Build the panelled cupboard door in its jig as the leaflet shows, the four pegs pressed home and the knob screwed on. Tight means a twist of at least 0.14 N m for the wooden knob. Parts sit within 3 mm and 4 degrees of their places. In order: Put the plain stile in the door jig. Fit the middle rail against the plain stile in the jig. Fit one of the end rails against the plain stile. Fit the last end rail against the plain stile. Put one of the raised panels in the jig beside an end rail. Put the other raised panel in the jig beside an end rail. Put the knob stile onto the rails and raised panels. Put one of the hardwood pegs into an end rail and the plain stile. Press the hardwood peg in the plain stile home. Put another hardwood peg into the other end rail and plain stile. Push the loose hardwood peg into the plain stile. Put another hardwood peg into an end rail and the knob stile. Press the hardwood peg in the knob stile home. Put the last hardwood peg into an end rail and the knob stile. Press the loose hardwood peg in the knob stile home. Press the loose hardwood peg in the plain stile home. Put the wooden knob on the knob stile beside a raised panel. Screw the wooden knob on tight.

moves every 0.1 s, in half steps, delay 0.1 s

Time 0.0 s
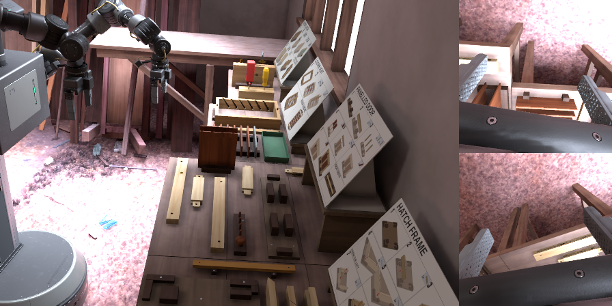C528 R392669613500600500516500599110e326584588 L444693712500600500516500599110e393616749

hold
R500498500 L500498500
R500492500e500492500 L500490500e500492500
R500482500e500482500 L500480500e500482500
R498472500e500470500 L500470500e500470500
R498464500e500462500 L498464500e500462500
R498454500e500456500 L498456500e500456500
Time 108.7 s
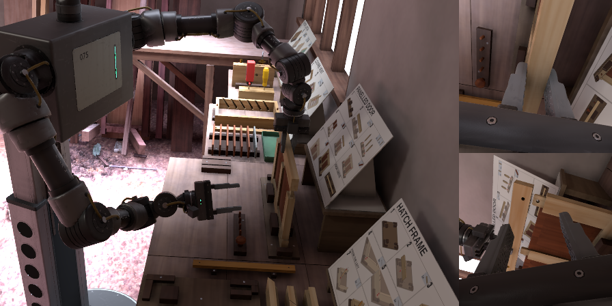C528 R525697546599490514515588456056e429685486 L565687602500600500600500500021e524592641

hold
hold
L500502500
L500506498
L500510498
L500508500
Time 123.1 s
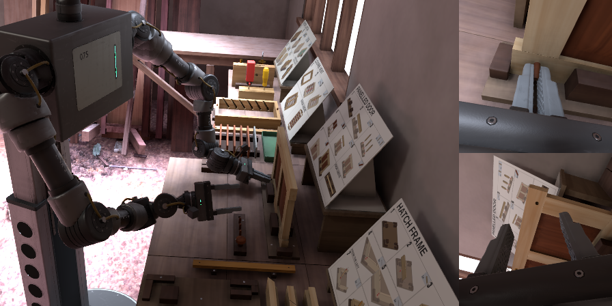C528 R525697546599489514516588456056e428685487 L559744647594535500500500400006e488664676

L508498502500500500511
L508498502
hold
hold
hold
L490498498
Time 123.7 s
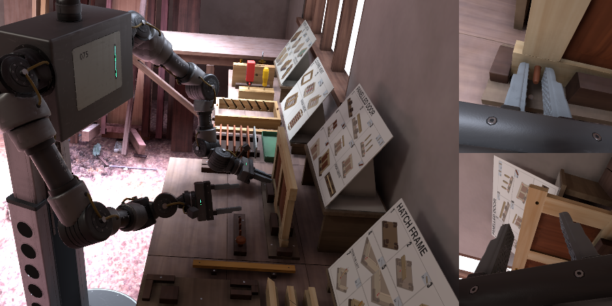C528 R525697546599489514516588456056e428685487 L560744647594535500500500400017e488664676

L482494499
L474492499
L476492501
L484496501e502498500
hold
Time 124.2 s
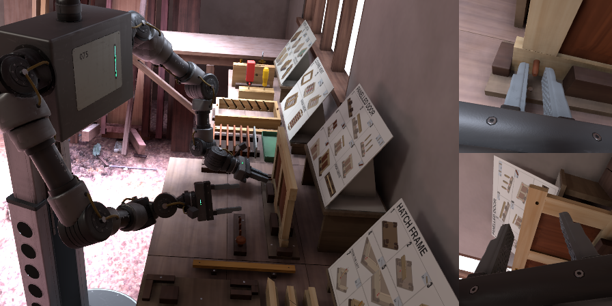C528 R525697546599489514516588456056e428685487 L556743647594535500500500400017e488663677

L500500498
L500500500500500500482
hold
hold
hold
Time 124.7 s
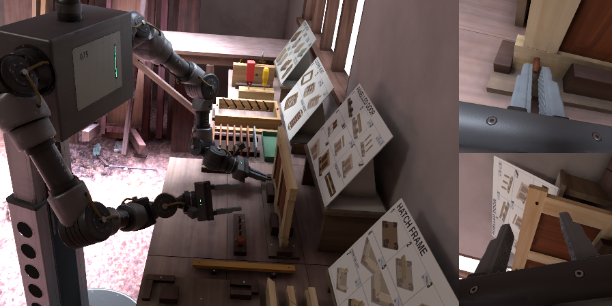C528 R525697546599489514516588456056e428684487 L556742647594535500500500400002e488663677

hold
L504500500
L510500500
L516500499
L520502499
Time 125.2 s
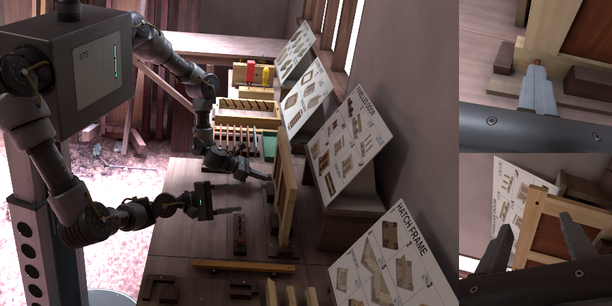C528 R525697546599489514516588456056e428684487 L557742647594535500500500400000e488663677

L524502499
L530504501
L532506501
R512506500 L534508501
L530506501
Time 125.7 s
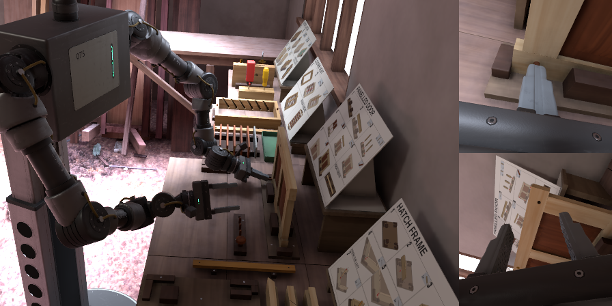C528 R524696546598489514516588456056e428684487 L558742647594535500500500400000e489663676

L526504501
L514504499
L500502500
R508504502 L492502502
L488500502500500500518
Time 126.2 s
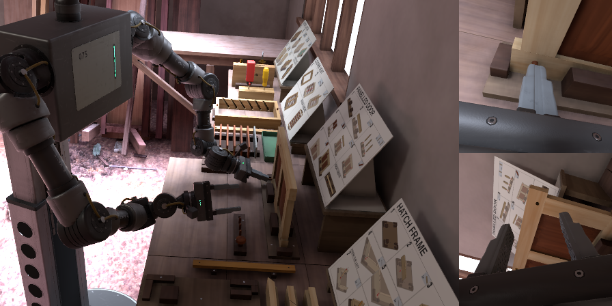C528 R525697546599489513516588456056e428684486 L557742646594535500500500400000e489663676

L488498502
R496498502
hold
hold
L510504500
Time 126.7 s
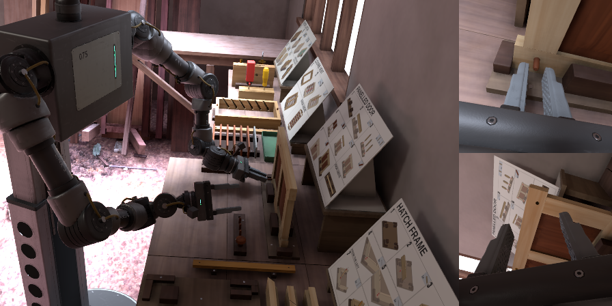C528 R525697546599489513516588456056e428685487 L556742647594535500500500400018e488663677

R500500498 L518504499
L524504499
L522506499
L516504499
L506502500
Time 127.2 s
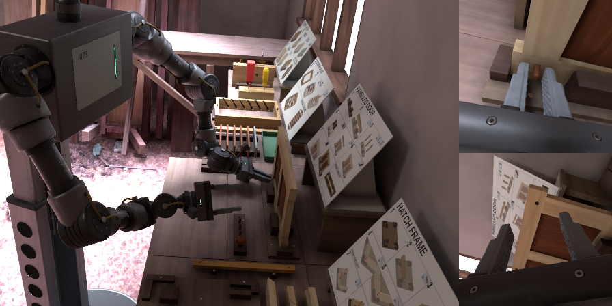C528 R525697546599489514516588456056e428684487 L560744647594535500500500400018e489663676

hold
L498500500500500500482
hold
hold
hold
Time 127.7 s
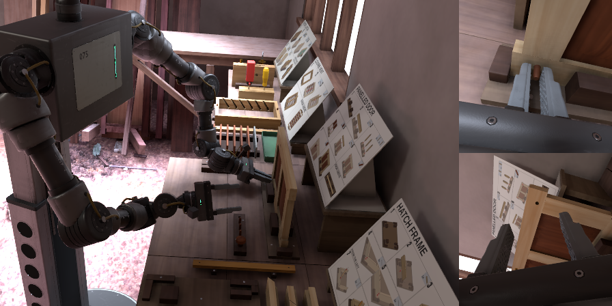C528 R525697546599489514516588456056e428684487 L560744647594535500500500400007e489663675

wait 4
L496500500
L494500500
L492500500
hold
hold
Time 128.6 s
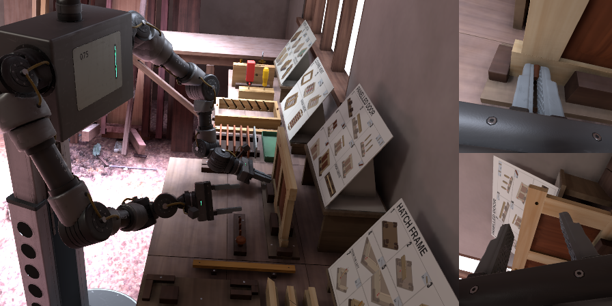C528 R525697546599489513516588456056e428684487 L560744647594535500500500400006e489664675

L494500500500500500515
hold
hold
hold
R498498498 L498498498
R490492490 L488496498
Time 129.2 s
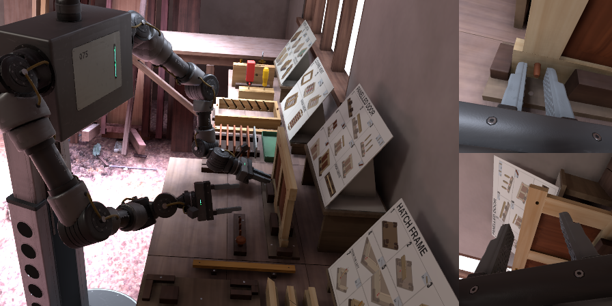C528 R525697546598489514516588456056e428684487 L559744647594535500500500400021e488664676

R475482481 L476490497498500500500
R455466466 L461486486484500507500
R438454452 L455484468467500515500e505470530
R430446445 L460484442439500529500e512452542
R432448445 L467488419420498539500e514442545
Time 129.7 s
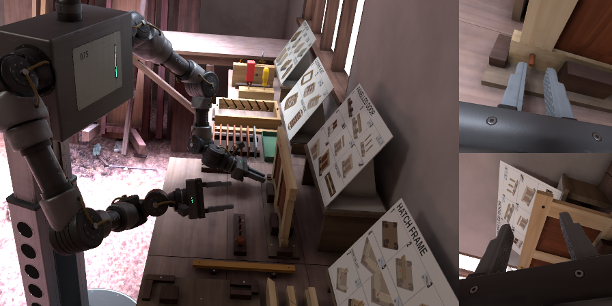C528 R517691540599490514515588455056e424684477 L553742644592539496500489401021e488661679

R446458458 L470488409410492552500e514438545
R465472471 L470488407412490558500e512442538
R481484487 L468488407417486565500e515446527
L466488407421482571500e519452515
R500500500 L466488409429478577500
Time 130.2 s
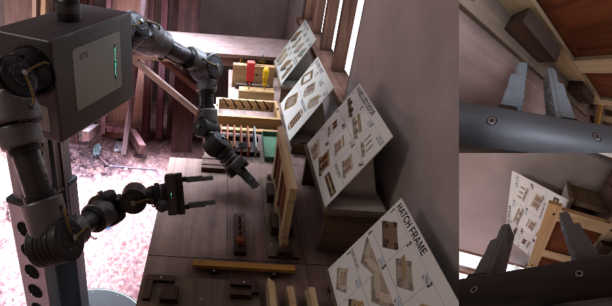C528 R505682531599490514515588455056e417681465 L544739623571561465526432431021e491648689

L466486409435476583500
L464484409442474588500
L464484411450474592500
L464484413460472596500
L465484417466474595500e540500450
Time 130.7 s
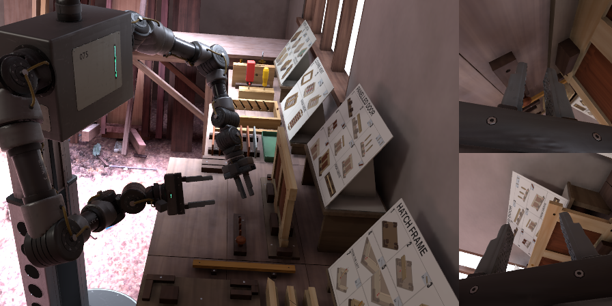C528 R505682531599489513516588456056e417681465 L535735601533573440582446479021e497642687

L471484433477478579500
L480488453486486557500
L489492474493492530500
hold
hold
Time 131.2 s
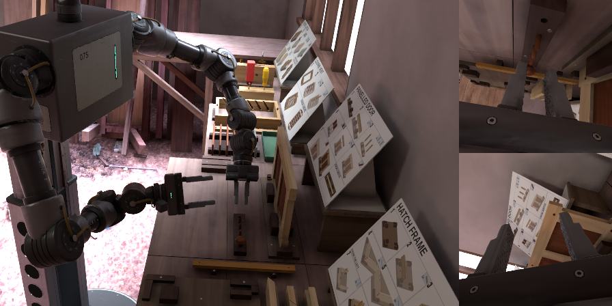C528 R505682531599489513516588456056e417681465 L529732586501571429600500500021e503642678

hold
hold
hold
hold
L502500500
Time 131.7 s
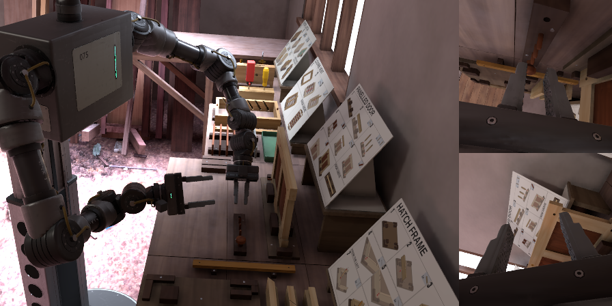C528 R505682531599489513516588456056e417681465 L529732586500571429600500501021e503642677

hold
hold
L500500498
hold
hold
L500516492
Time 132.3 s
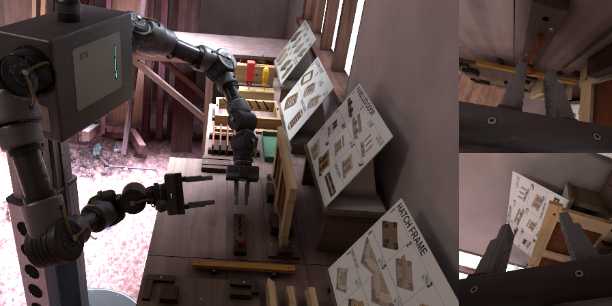C528 R505682531599489513516588456056e417681465 L529732586500571429600500501021e504643677

L499532482500502500500
L499548472
L501550468
L499544472
L499528482
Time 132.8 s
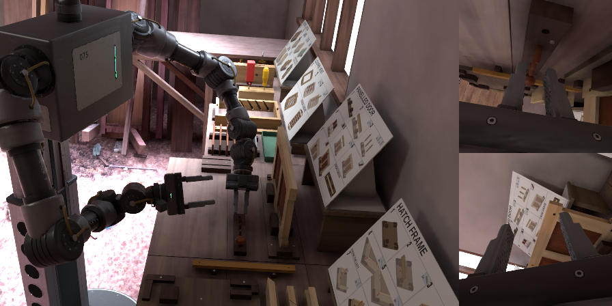C528 R505682531599489513516588456056e417681465 L529740581499571429600500499021e504649671

L500514492
hold
hold
L500498500500500500478
hold
hold
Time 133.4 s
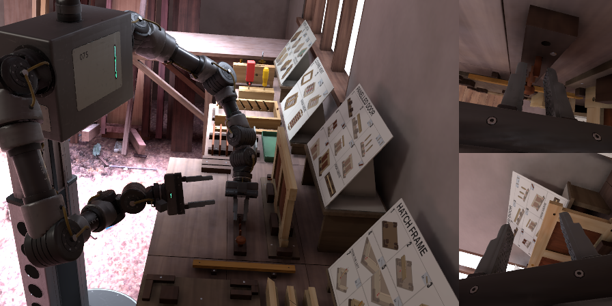C528 R505682531599489514516588456056e417681465 L529744579500571429600500500021e504651667

hold
hold
hold
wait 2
R500470500 L500492500
R500442500 L500482500
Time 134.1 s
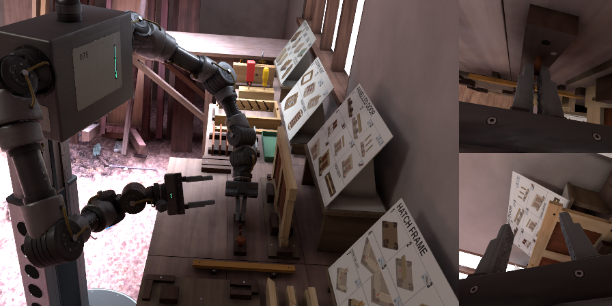C528 R505682531599489513516588456056e417681465 L529744579500571429600500500006e504651667

R500424500e506494494 L502462500502502496500
R498428500e500498498 L504448496506506488500
R498452500 L509442486515514467500
L515450477524524447500
L523466467533534433500
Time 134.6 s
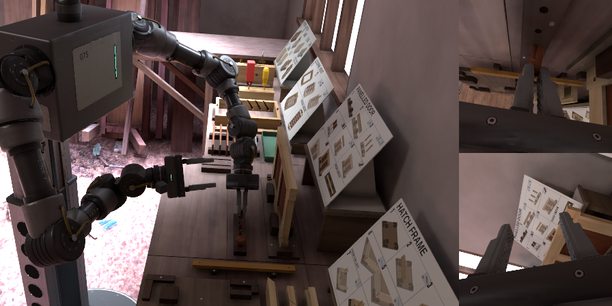C528 R505667531599490513515588455056e418680464 L530735578504573432599490495006e506645670

L529480463541540426500e536476450
L529494463547542426500e539482428
L529502465553542428500
L529510465559544434500
L527518465566544439500
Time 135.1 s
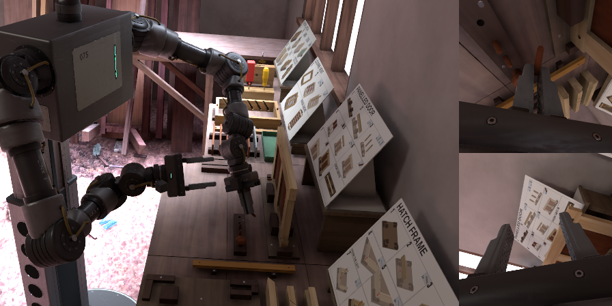C528 R505667531599489513516588456056e418680464 L537730570533582454569445453006e514640657

L527526467570544443500
L527536467574542449500
L527546467576540455500e489524338
L527552469577538463500
L529548475565530471500
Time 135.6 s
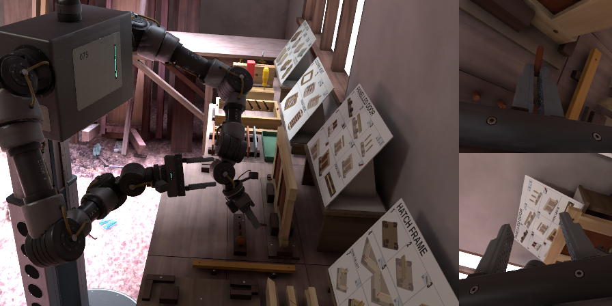C528 R505667531599489513516588456056e418680464 L543737561560578484518467407006e517642624

L529538483547518482500
L526522493526508491500
L520510499
hold
L504500502500500500500
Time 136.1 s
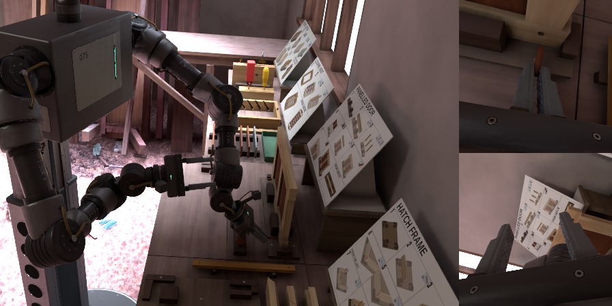C528 R505667531599489513516588456056e418681464 L550745557571571500500501400006e510648603

hold
L500500500
hold
L502500500
L508500502498500500500
